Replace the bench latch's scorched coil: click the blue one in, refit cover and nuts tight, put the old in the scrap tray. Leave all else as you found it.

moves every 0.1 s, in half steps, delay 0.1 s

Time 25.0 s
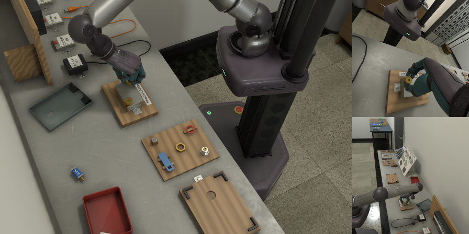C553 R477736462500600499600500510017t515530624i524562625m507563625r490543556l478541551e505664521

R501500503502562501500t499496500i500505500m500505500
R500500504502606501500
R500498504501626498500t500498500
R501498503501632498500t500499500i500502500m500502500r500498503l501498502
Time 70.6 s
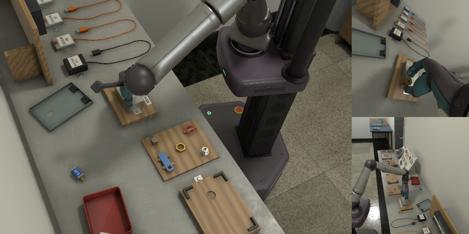C553 R478736442498600500486500599030t515524625i524569626m507569625r490540566l479539559e551647465

R504502500500624496500t500506500i500494500m500495500
R504502501500584496500t500502499i500499499m500499499
R503502503498542495500t500506498i499498499m500498498r500500499l500500499
R503502503497514497500t501511497i499496499m499496498r500500497l500500497
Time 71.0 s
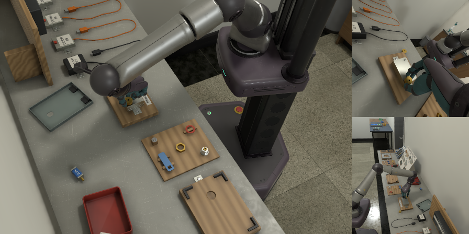C553 R478736442499600501548499588020t515529625i524563625m507565625r490540566l479539559e540657459

Rt501510497i499497499
Ri500497499r500500497
Rt501511497i500496499m500496499r500500497l501501498
R503498503498472499500t501513497l501501498
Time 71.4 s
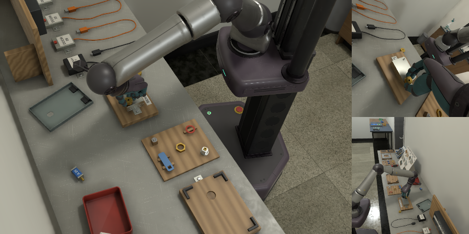C553 R478736442500600500551500586017t515530624i523562625m506563624r490540563l479539557e538658459

R503498503500430500500i499496499r500500497l501501498
R504498501500392500500t501514496i499495498m500495498r500500497l500500498
R503498503500374500500l500500498
R503498503500366500500t499514496r500501498l500500498
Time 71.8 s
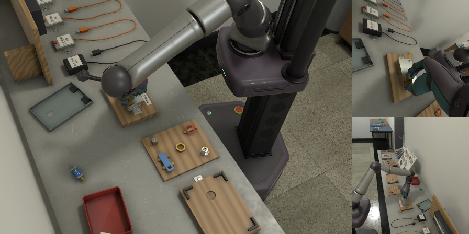C553 R478736442500600500512500599016t516531624i523561625m506563624r490540559l479540554e543653460

R503498503500366500500i499495499m500496499r500501498l500501498
R503498503502364501500
R503498503502366501500
R503500503500366500500r499501499l500501499
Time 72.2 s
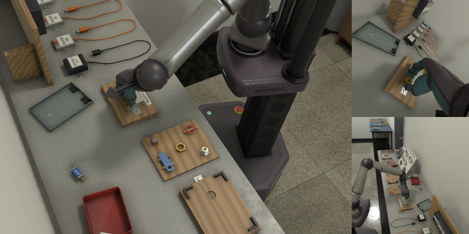C553 R478736441500600500437500578016t516530624i523561625m506562624r490541557l479541552e555642470

R502500505500366500500
R502500505499372502500
R502500505499382502500t498514496r500502499
R502500505499394502500
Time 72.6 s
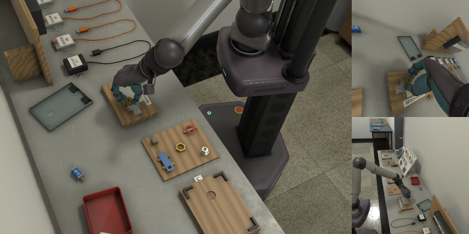C553 R478736441501600500401501511016t516530624i523561625m506562624r490541556l478542551e560634486

R502500505499410502500
R500500504499424502500
R500500504499432502500
R498500506500436500500
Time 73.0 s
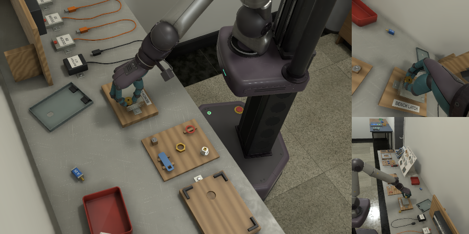C553 R479736441501600501409501459016t516531624i523562625m506563625r490543556l478542551e558631498

R498500506498436499500t497512496m500495498e451506560
R498500506498434499500
R499500504497432501500e441514563
R499500504497430501500
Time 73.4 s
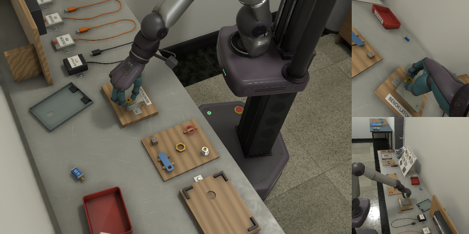C553 R479736442501600501431501428016t516531624i523562625m506563624r490543556l478542551e551632508

R499500504498416499500
R499498504498396499500
R497498503498378499500
R497498503496368499500
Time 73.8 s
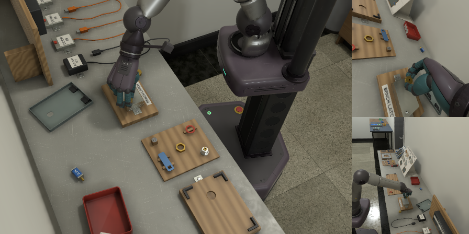C553 R479736442500600502477502403016t515531624i523561625m506563624r490543556l478542551e537637520

R497498503496366499500
R497498501496366499500
R497498501498366499500
R499498502498366499500
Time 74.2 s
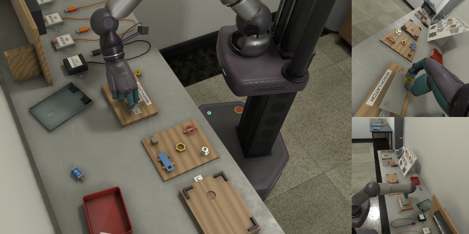C553 R478736442500600500553500415016t515531624i523561625m506563624r490543556l478542551e516652526

R500500500500366500500
R500500500500366500500
R500500500500366500500
R500498500501368498500t499511497
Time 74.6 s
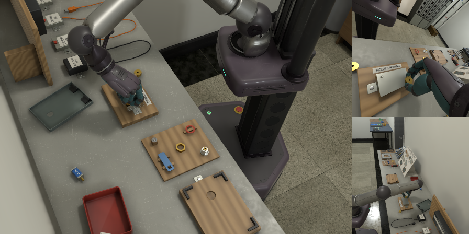C553 R478736442499600500598501479016t514531624i523561625m506564625r490543556l478542551e503666515

R503498499501396498500t500505499i500498499m500498499
R503498499501440498500t500499500i500501500m500501500
R502498501500506500500t500498500i500503500m500503500
R502500501500566500500t499496500i500505500m500505500
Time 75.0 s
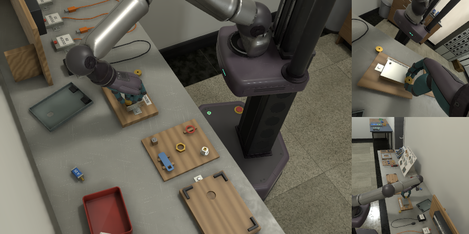C553 R478736442500600500595500532019t515529624i524562625m506564625r490543556l478542551e500672502

R501500503500608500500
R501498503500626500500t500497500m500501500
R501496503500632500500i500503500m500501500r500498504l500498504
R501496503498634499500l500499503
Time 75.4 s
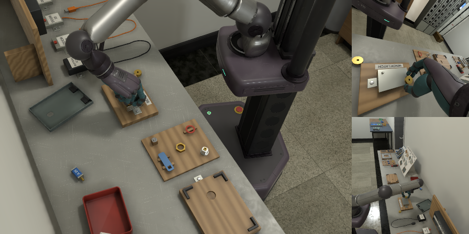C553 R478737442500600501596501472026t514526624i524567625m506568624r490543556l478542551e502668512

R501496503498634499500t500499500r500498507l501498506
R501496503498636499500l500500503
R501498503497636501500m500500501r500500504l500500503
R501498503499634502500r500500502l500500502
